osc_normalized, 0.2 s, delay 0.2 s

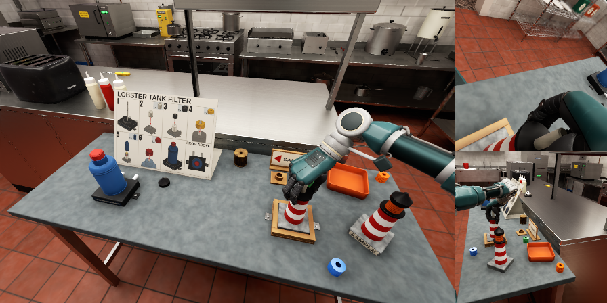R 491 -194 951, -1 1 -100, -37 93 1, 38, tips 15 22 124, 23 74 125, 7 75 125, -10 40 62, -21 40 56. Base. Camera 139 -1 1399, 77 3 -64, 3 -100 0

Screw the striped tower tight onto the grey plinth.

[-0.006, 0.004, -0.004, -0.006, 0.006, -0.581, 0.52, 0.000, 0.000, 0.000, 0.000, 0.000, 0.000, 0.000, 0.000, 0.000, 0.000, 0.003, -0.010, -0.002, -0.001, -0.008, 0.000, 0.000, 0.000]
